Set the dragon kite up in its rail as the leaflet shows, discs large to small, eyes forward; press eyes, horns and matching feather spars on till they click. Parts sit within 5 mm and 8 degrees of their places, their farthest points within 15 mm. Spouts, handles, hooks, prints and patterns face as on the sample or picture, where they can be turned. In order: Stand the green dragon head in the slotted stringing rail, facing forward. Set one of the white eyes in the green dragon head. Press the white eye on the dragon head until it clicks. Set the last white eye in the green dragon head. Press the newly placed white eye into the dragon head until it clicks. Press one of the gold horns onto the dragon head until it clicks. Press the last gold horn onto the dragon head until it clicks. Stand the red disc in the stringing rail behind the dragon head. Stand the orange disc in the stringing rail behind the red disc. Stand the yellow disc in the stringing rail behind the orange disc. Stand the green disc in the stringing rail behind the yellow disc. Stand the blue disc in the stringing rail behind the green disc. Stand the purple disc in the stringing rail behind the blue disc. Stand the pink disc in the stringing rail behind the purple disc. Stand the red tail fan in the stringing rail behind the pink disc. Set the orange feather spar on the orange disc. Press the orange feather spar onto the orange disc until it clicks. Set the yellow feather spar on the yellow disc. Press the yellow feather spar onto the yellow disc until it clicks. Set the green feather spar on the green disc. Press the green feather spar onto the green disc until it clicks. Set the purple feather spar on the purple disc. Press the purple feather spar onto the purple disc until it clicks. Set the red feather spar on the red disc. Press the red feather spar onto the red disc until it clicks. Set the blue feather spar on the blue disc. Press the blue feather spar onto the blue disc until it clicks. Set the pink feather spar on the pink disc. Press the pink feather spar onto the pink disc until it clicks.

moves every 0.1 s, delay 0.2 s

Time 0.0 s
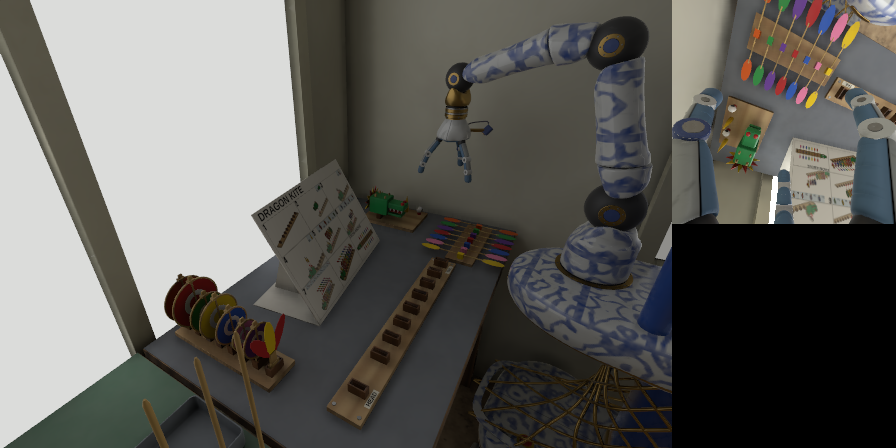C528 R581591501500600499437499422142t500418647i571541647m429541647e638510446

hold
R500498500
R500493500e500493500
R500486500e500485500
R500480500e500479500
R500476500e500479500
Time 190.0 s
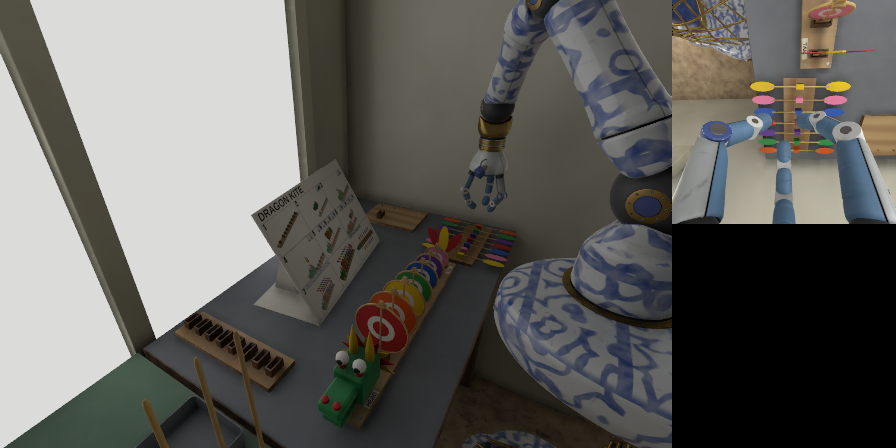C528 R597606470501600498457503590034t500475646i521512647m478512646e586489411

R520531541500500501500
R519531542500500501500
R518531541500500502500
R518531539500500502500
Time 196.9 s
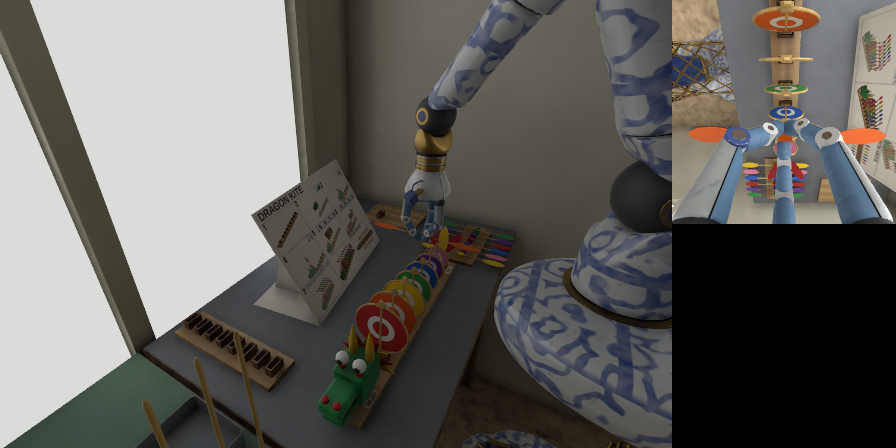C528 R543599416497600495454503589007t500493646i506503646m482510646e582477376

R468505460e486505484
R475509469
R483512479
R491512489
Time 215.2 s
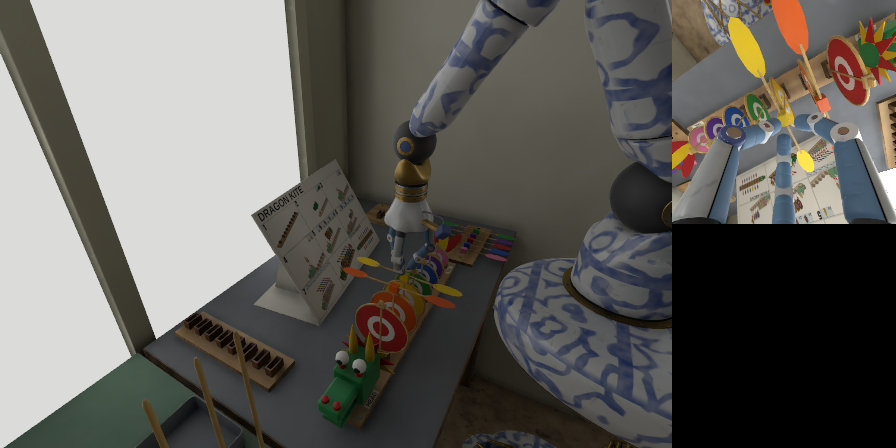C528 R533606402500600500400500501015t500489647i518511646m488507647e576479375

R500511501t500504500i496498500m505497500
R500512501t500503500i496498500m505497500
R500516500i496498500
R500518499i496498500
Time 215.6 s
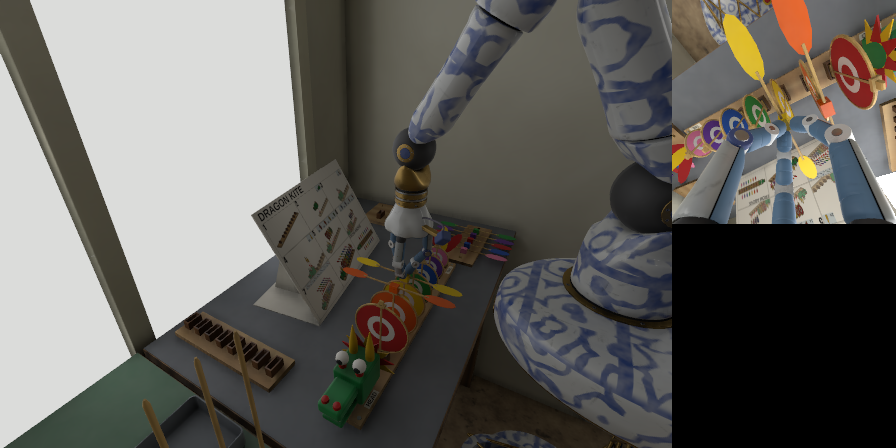C528 R534609402500600500400500501004t500495647i514508647m493505647e573481376

R498501501500500500500i496497500
Ri496497500
Ri495497499
Ri494497499
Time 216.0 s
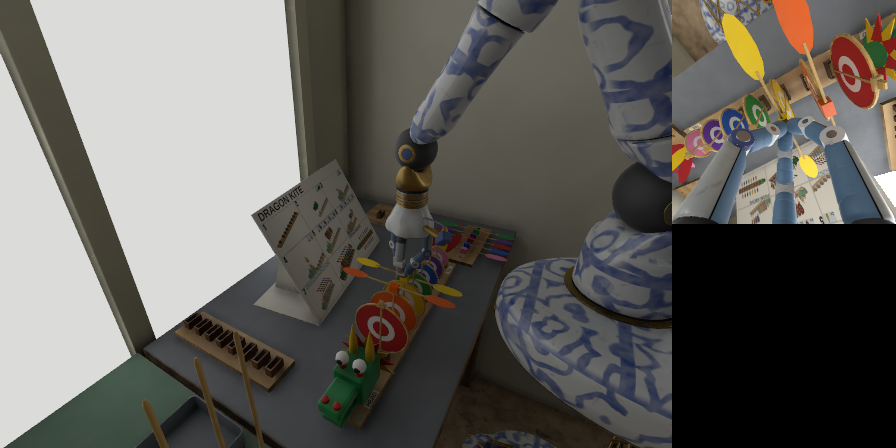C528 R533609403499600500400499501001t500494647i510506647m494505647e574480376

Rt500505498i495498498m506496497
R500502500t500506497i495497496m507495496
R500501500t500505497i495497496
R500500500
Rt500520488i477487483m525485481
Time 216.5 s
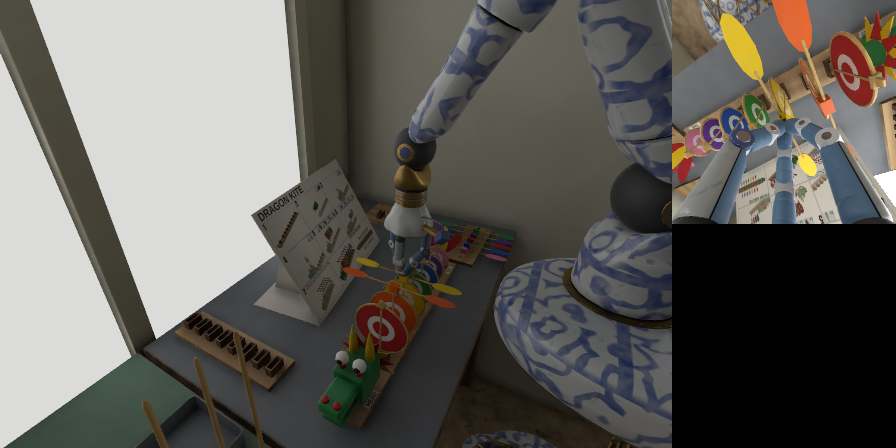C528 R533609403499600500400499501000t500494647i508504647m494504648e574480376

Rt500517489i480489485m521487483
R500499499500500499500t500502495i494497493m507495492
R501495498t500486499i509505499m489505498
R501489499t500481500i515509501m483508500
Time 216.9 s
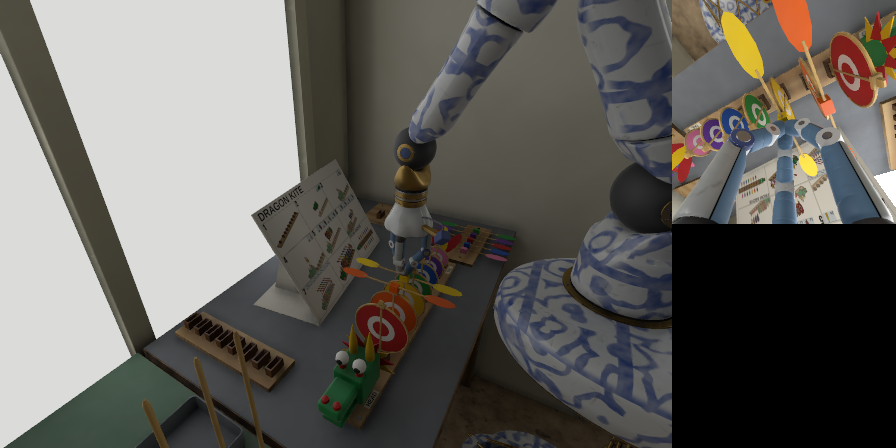C528 R533609403499600500400499502000t500495647i507504646m495504647e574480376

R503486503t500483502
R507488509
R514490518
R523492529
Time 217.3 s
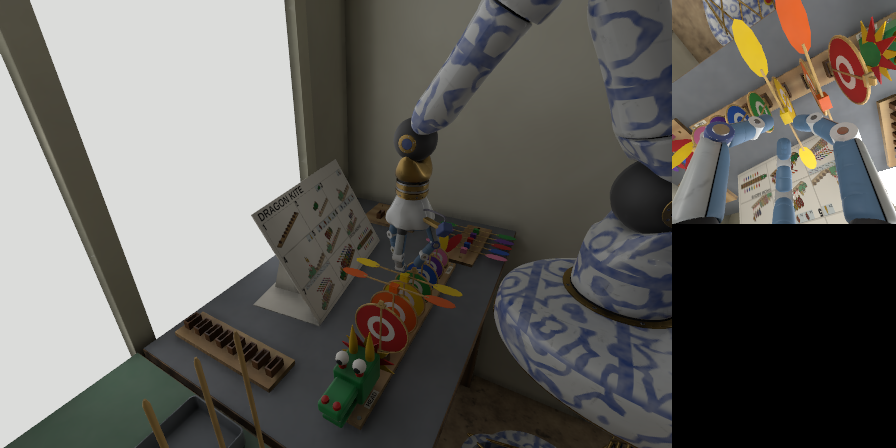C528 R534605403500600500400500501029t500477646i519511646m481511646e577479375

R529494538499500500500
R533497543
R534500544499501500500
R534502544499501501500
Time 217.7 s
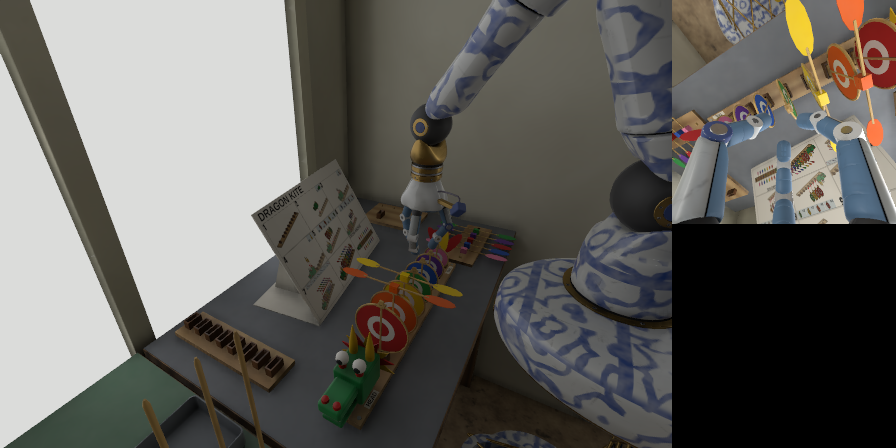C528 R544602416500600499400500501034t500475647i522513646m478512647e582477379

R534504545499501501500
R533505544499501500500
R533506544499501500500
R533508544
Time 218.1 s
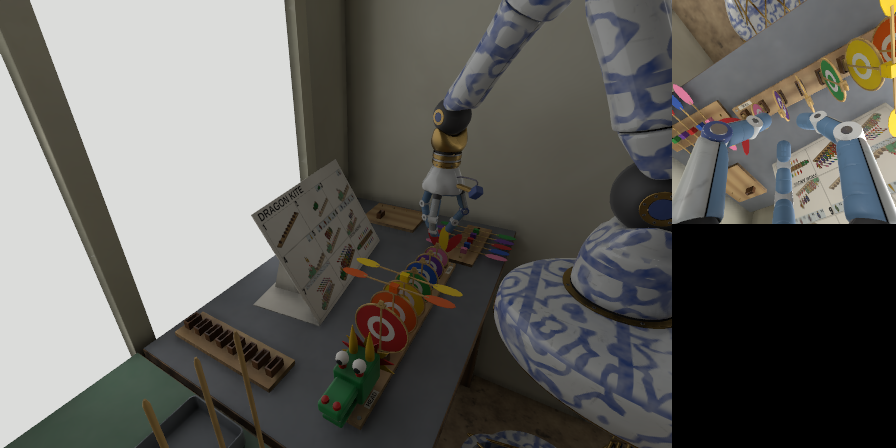C528 R559603435498600497400498503034t500475647i522513646m478512647e585478388

R533509544499501501500
R533510544
R532511543499501501500e503517533
R533513543
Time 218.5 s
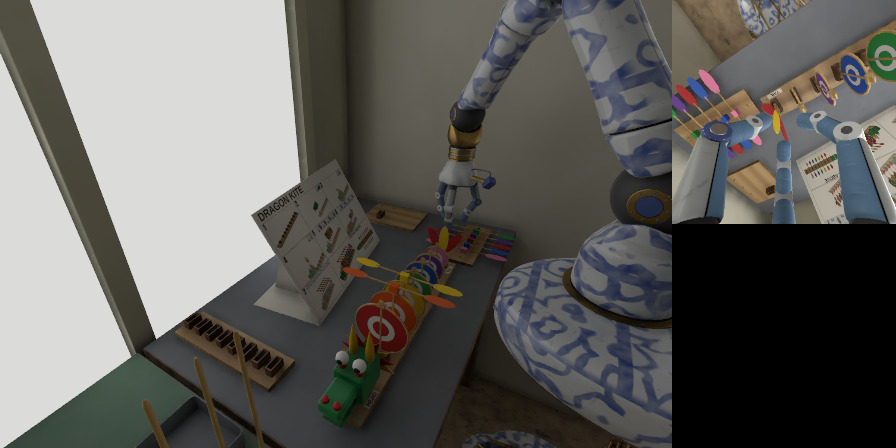C528 R573606454497600494400497504034t500475647i522513646m478512647e587483401

R532514543499501500500
R532515543
R532517543500501501500
R531518542499501501500
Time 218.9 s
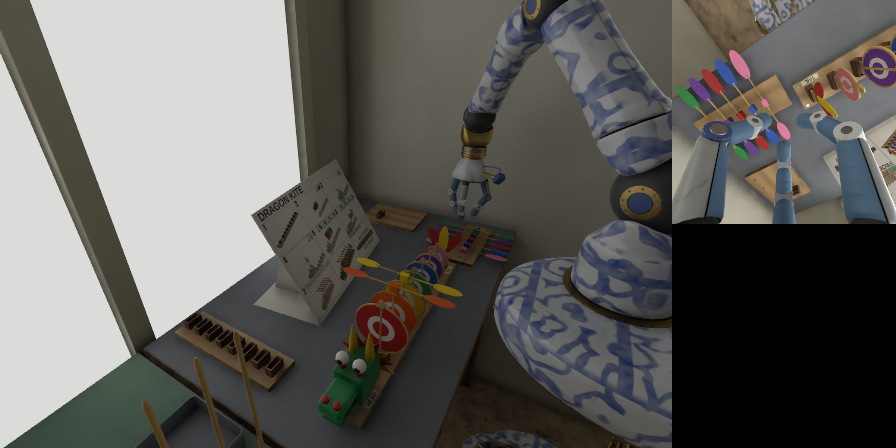C528 R587612473496600492400496505034t500475647i522513646m478512647e589492417

R530520540499501501500
R529523541
R528525538500501501500
R526528535
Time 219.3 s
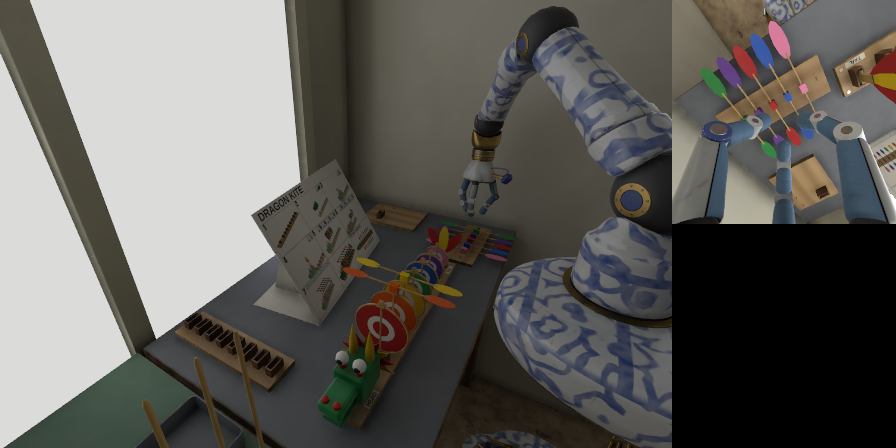C528 R600620491494599490400495506034t500475647i522513646m478512647e596506432

R521528529500501501500
R514525520
R508521512500500500500
R503516506
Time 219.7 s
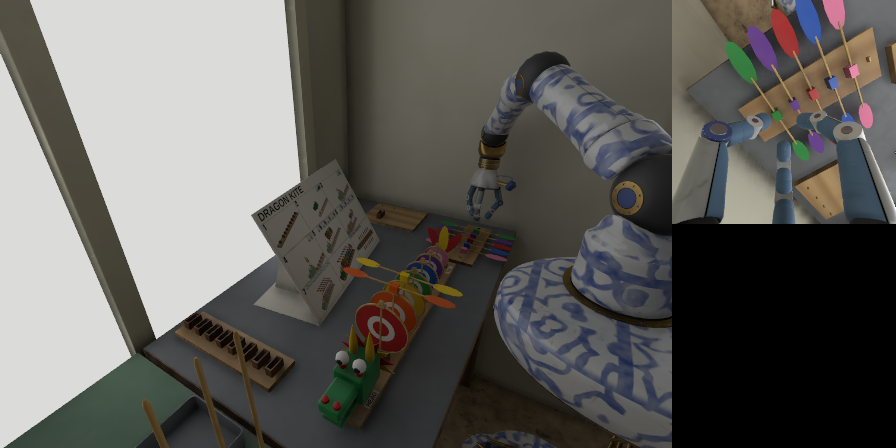C528 R610632504492599488401493508034t500475647i522513646m478512647e604524443

R501510503
R500504500
hold
hold
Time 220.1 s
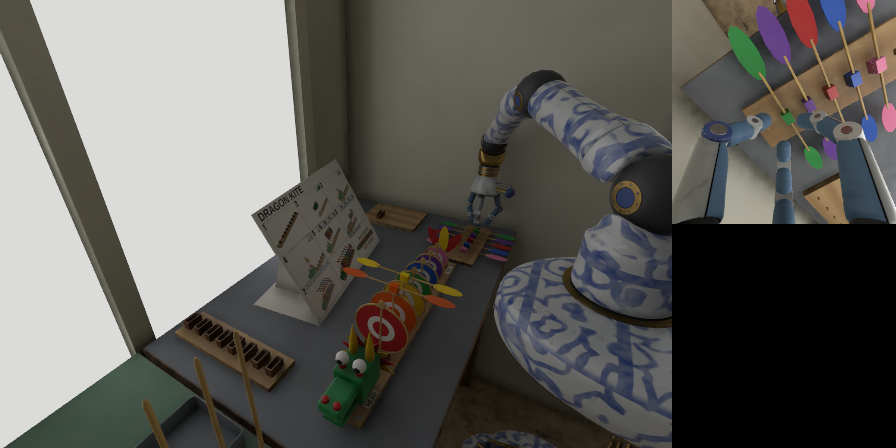C528 R612638507492599488401493507034t500475647i522513646m478512647e606532446

hold
R499506501
R499512502
R499514501
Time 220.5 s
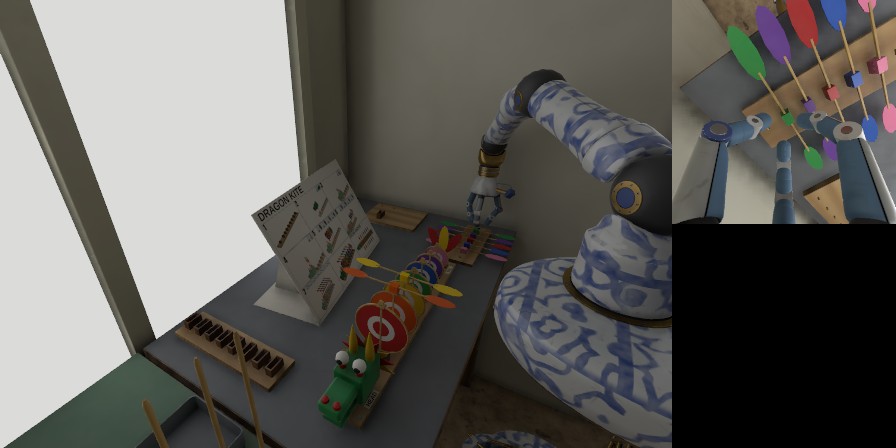C528 R612638507492599488401493507034t500475647i522513646m478512647e606532446

R499511500
R500506500
hold
R500500500
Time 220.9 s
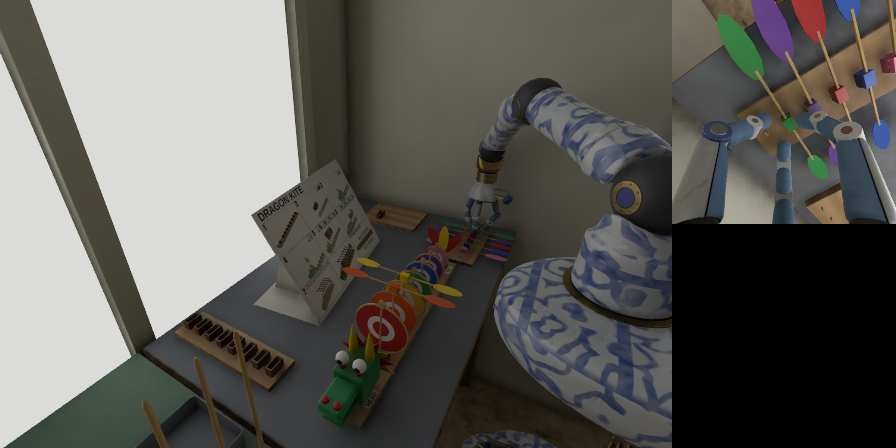C528 R611644507492599488401493507034t500475647i522513646m478512647e606536447

Rt500503500i498499500m503499500
Rt500506500i496498500m505498500
hold
Rt500506500i496498500m505497500
Rt500506500i496497500m504497500
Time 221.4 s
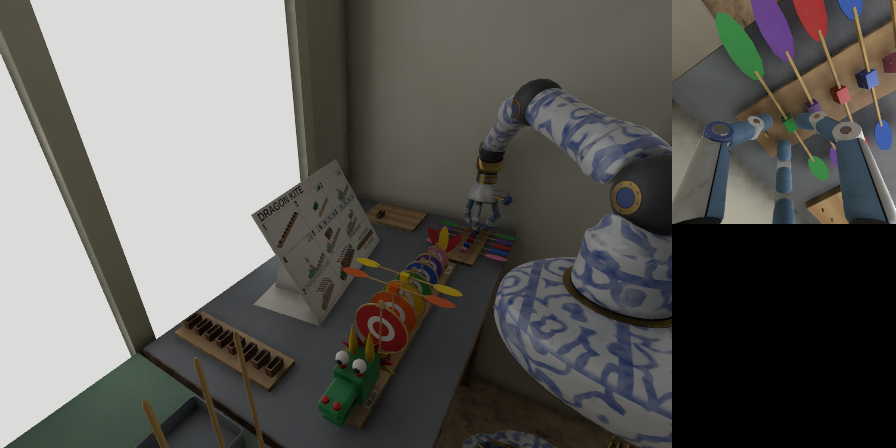C528 R611644507492599488401493507030t500477647i520512646m480512647e607537447

Rt500506500i496497500m504497500
Rt500506500i501500500m505497500
Rt500506500i501501500m505497500
Rt500501500m505497500
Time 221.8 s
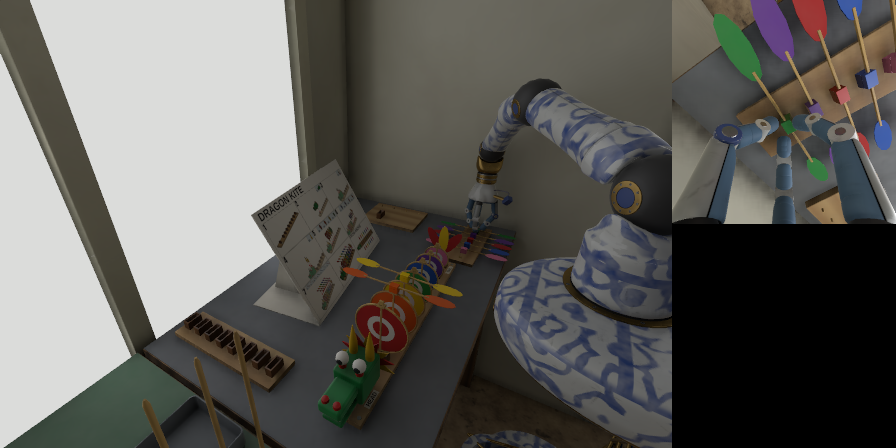C528 R611644507492599488401493507018t500485647i517510647m485508647e607537447

Rm505497500
Rm505497499
Rt500503499i497498499m503499499
Rt500506497i493496496m506497496
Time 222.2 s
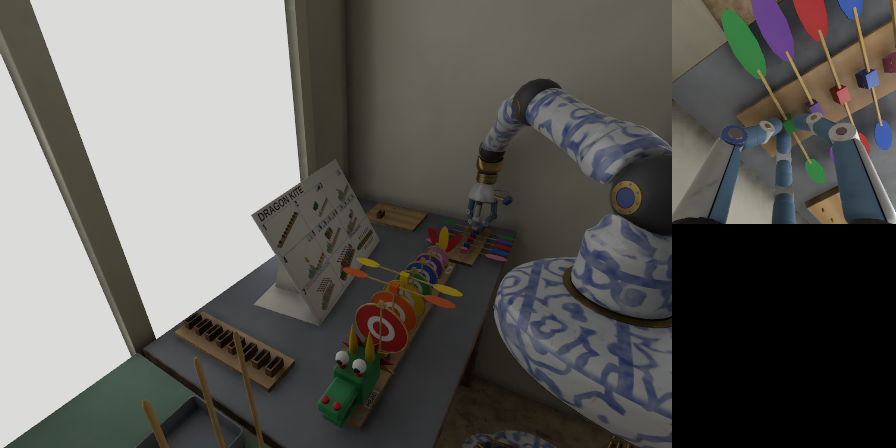C528 R611644507492599488401493507014t500488647i518511647m490505647e607537447

Rt500509496i488493495m509496494
Rt500509496i487493494m510495494
hold
Rt500506497i488493494
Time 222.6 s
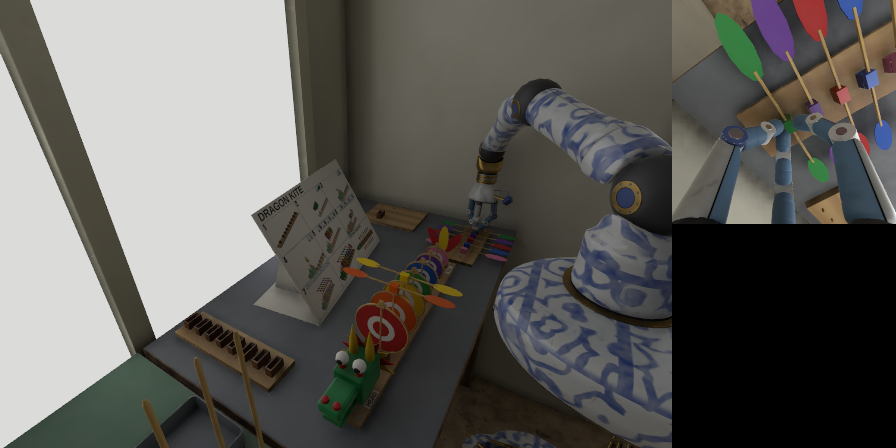C528 R611644507492599488401493507008t500491646i518510646m493503645e607537447

hold
hold
R500494500
R500488499
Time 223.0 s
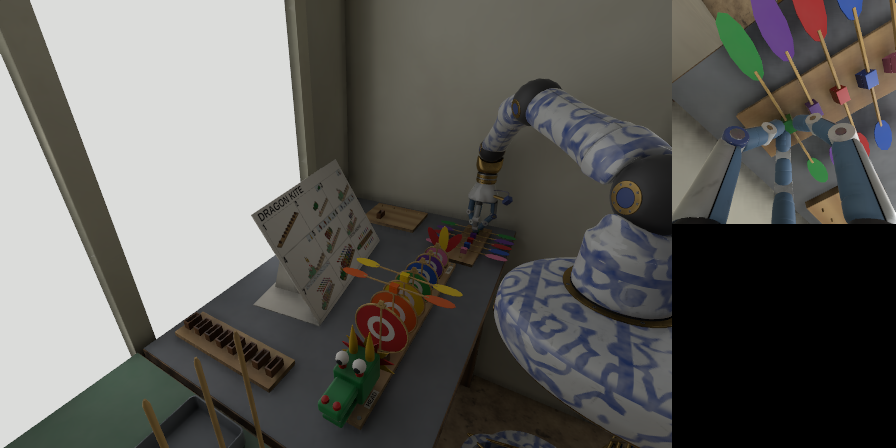C528 R611644507492599488401493507007t500492646i517510647m494502645e607537447

R497484495e494483494
R494481489e492477493
R488476480500500501500e487465486
R482471471e485457481
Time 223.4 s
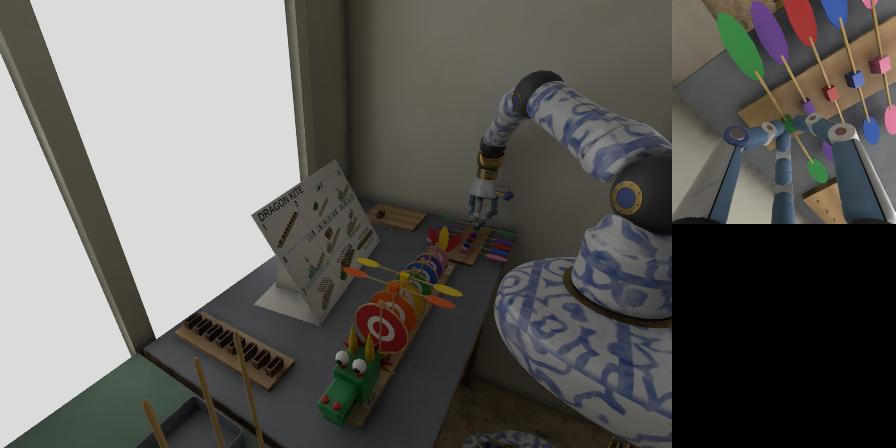C528 R611639506492599488400493507007t500492646i517510647m494502645e606533446

R478470465e485455477
R476470462m509497495
R475472461
R474473461
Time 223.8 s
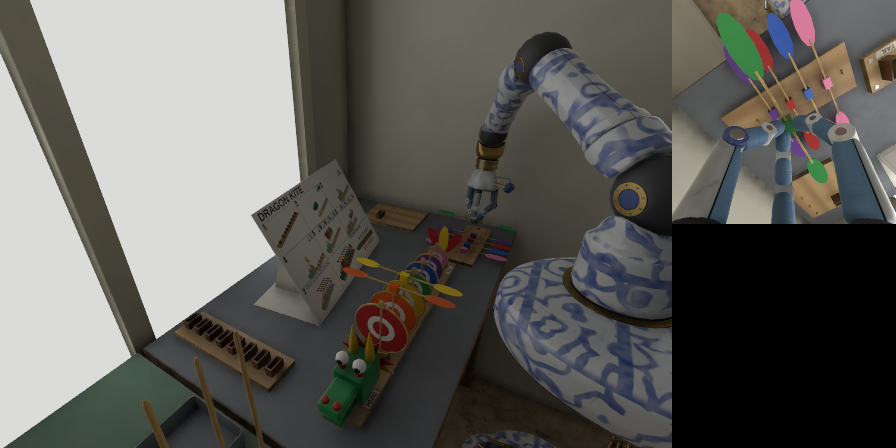C528 R603627493492599489401492507007t500492646i517510647m494502645e600515439

R472475460
R472477460499499500500
R471479460
R470480459
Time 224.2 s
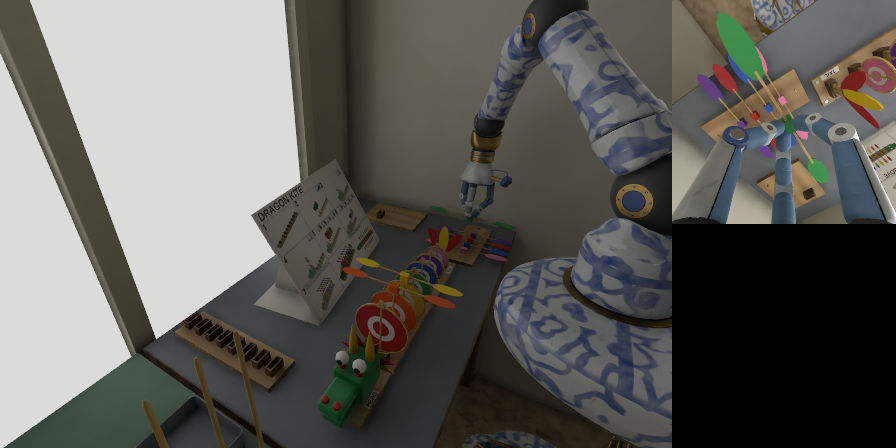C528 R592616476492599489401493507007t500492646i517510647m494503645e594499426

R468482459
R468484459
R467486459
R466488459499499500500
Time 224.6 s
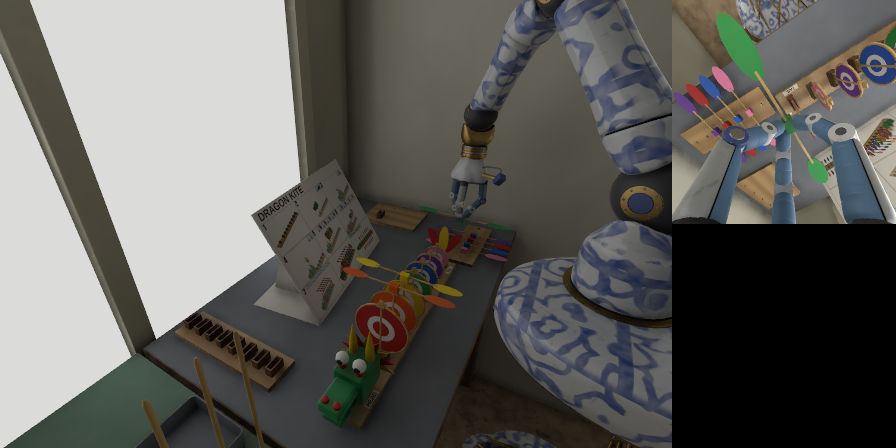C528 R579607459492599489400493507007t500492646i517510647m494503645e591487411

R466491459
R466493460
R465495460m509498496
R465498460
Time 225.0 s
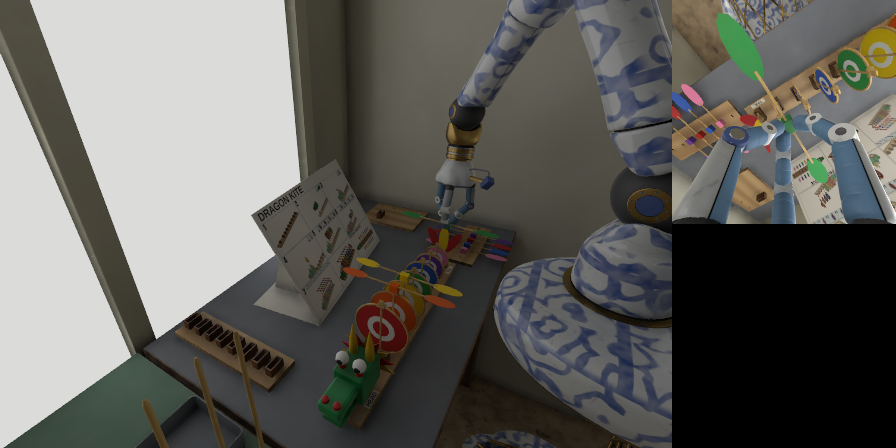C528 R564603441493599489400493506007t500492646i517510647m494503645e589481398

R465502460e489497481
R468505463
R473510469
R481512478
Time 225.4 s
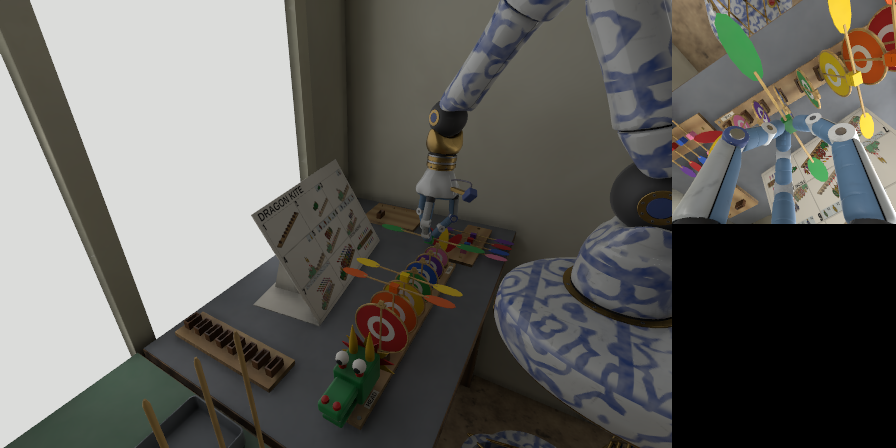C528 R549603424493599489400493506007t500492646i517510647m494503646e585478389

R489512488
R495510495
R499506499
hold
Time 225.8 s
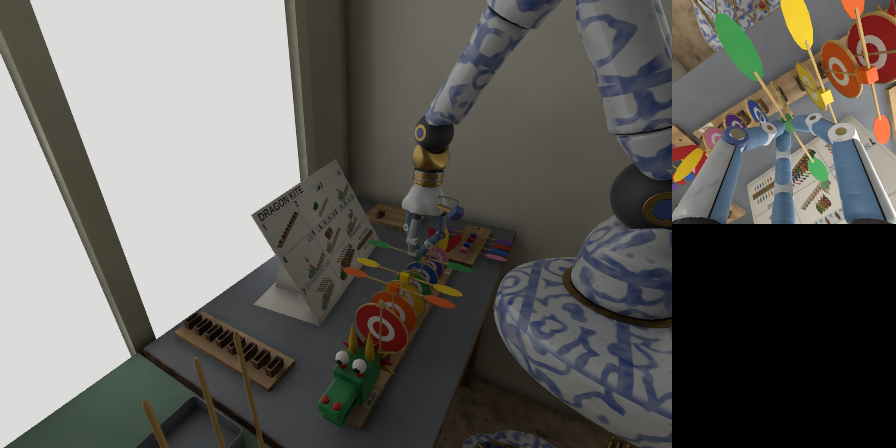C528 R542608416493599489400494506007t500492646i517510647m494503646e580480387

hold
hold
R499501499501499499500
R497503498502499497500
R498507499
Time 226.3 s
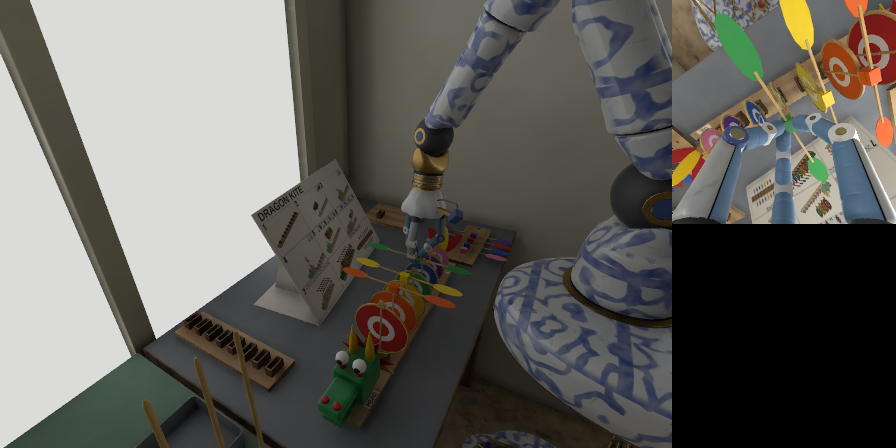C528 R542609416493599489400493506007t500492646i517510647m494503646e579480388

R500510500
R501509501
R500508500
hold
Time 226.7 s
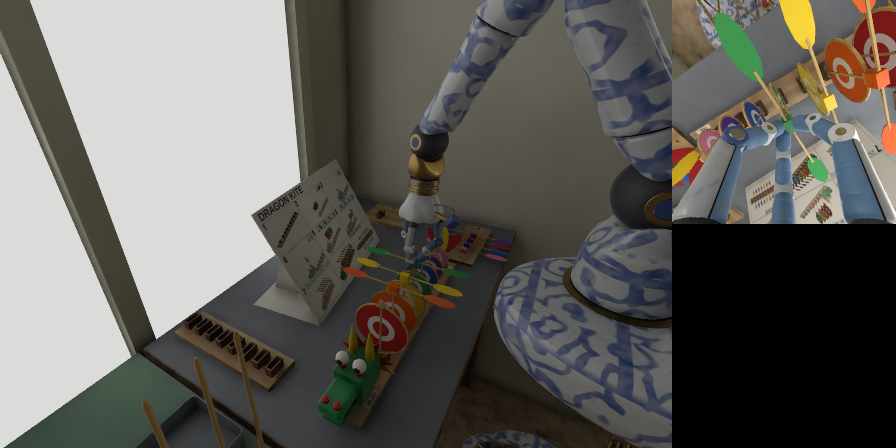C528 R542611415495599490400496505007t500492646i517510647m494503646e576482388

hold
hold
Rt500505497i490494495m507499496
R500500500t500502499i497498499m502500499
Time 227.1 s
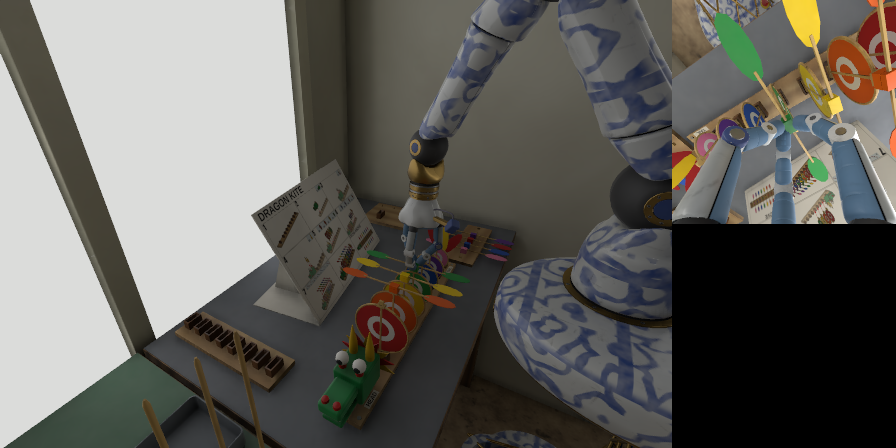C528 R542613415495599490400496505007t500492646i517510647m494503646e575483389

Rt500499500i501500500m499500500
Rt500499500i501501500m499501500
Rt500498500i501501500m498501500
Rt500497500i501501500m498501500
Rt500492500i505502499m493504500
Rt500489501i507504500m489507501
Ri505502500
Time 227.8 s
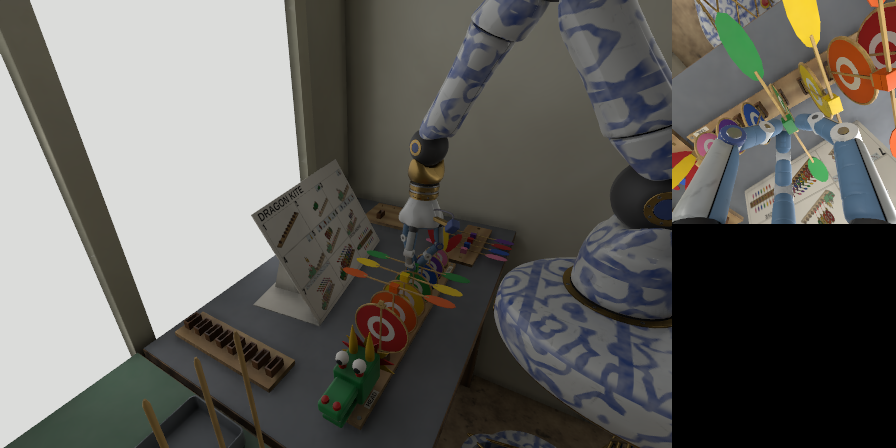C528 R542614415495599490400496505013t500489646i520512647m491504646e575483389

Ri501501500
R500499500t500498500i498499500
R500494500i497498500m499501500
R500488500t500503500m503499500
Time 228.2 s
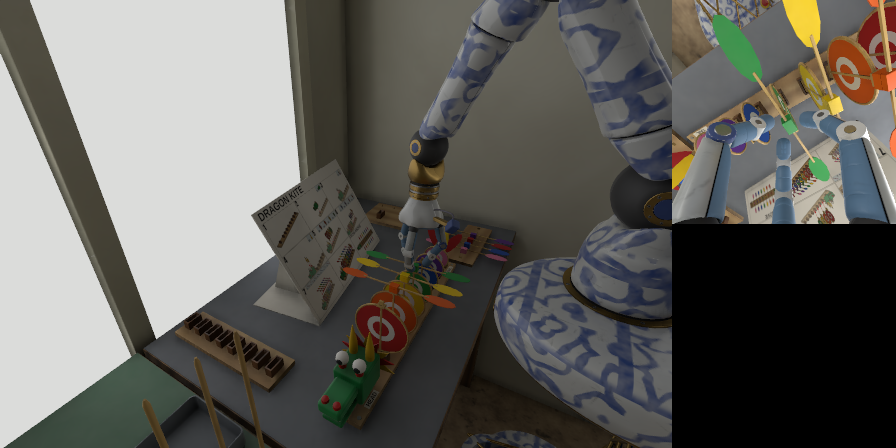C528 R542614415495599490400496505031t500479647i525514647m481510647e575483389

R499489498503500499500t500505500i496497500m505498500
R498493496506500497500i495497500
R497495495507500497500t500505500m505497500
R497495495506500497500t500505500i495497500m505497500
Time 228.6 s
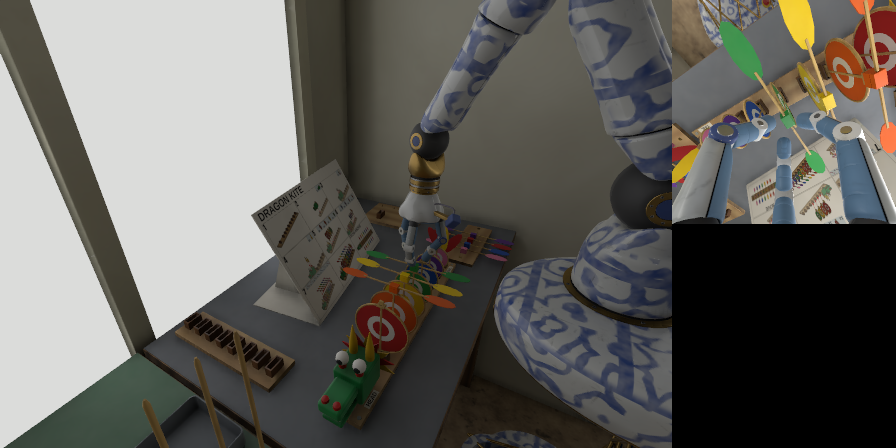C528 R541610415496600493400497505025t500482647i521512647m484509647e577481386

Rt500505500i495497500m505497500
Rt500505500i495497500m505497500
Rt500505500i495497500m505497500
Rt500505500i495497500m505497500
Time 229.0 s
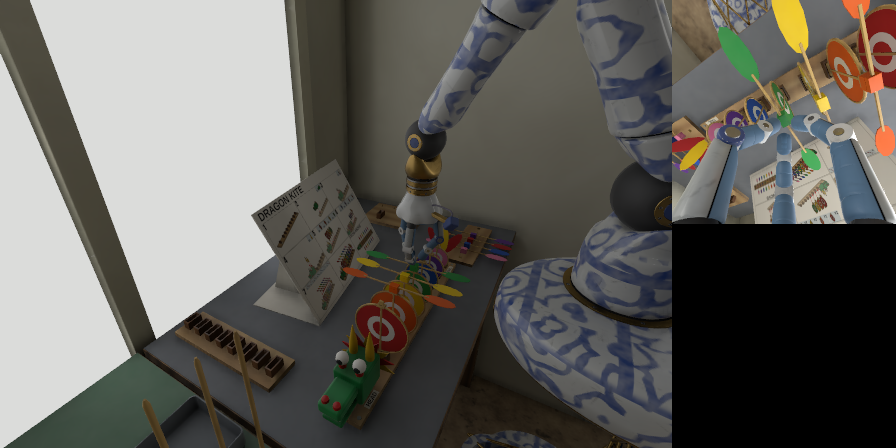C528 R541608413500600500400500505012t500488647i515509647m489506647e576480381

Rt500505500i495497500m505497500
Rt500505500i495497500
R500502500i495497500m503498499
R501505501i494497499
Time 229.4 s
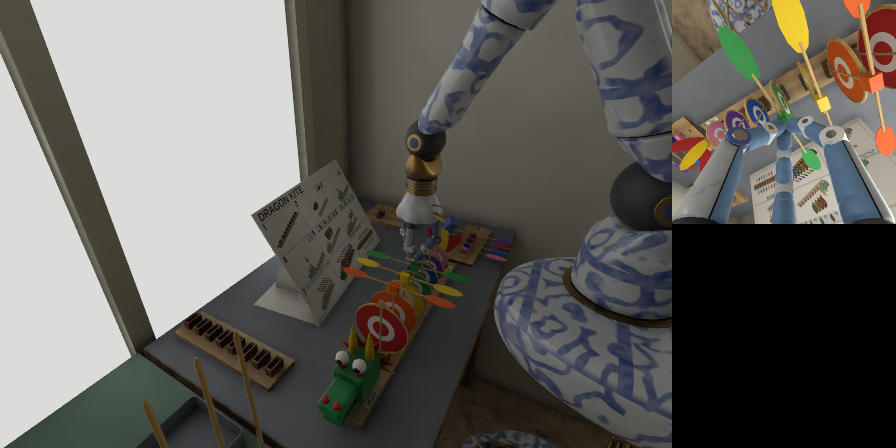C528 R541608413500600500400500505002t500493647i510505647m493504648e576480381

R501508501t500505497i495497497m506495496
R501508500m507495496
R500508499t500505497i495497496
R500510499t500513493i485492490m516490489
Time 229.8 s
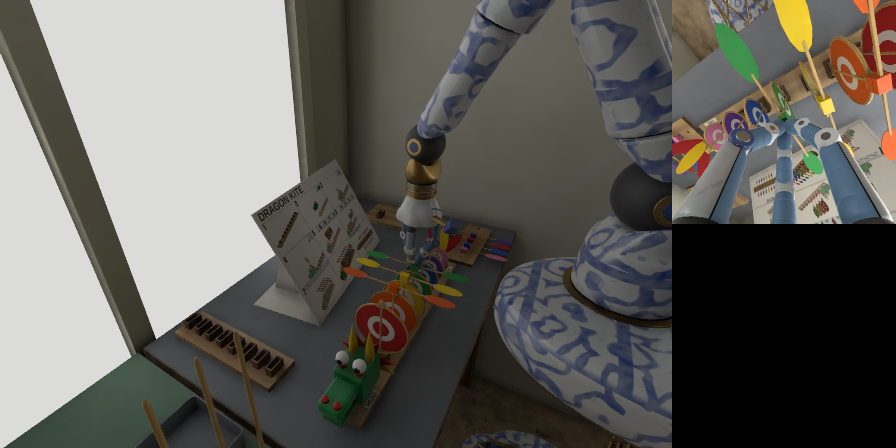C528 R541611414500600500400500504000t500494647i507504648m494504648e575481382

R500513500t500530478i466481468m535479466
R500516500t500541462i456475442m544473439
R500518499t500542459i455474437m544472434
R499500501500500500500i456475438m544472436
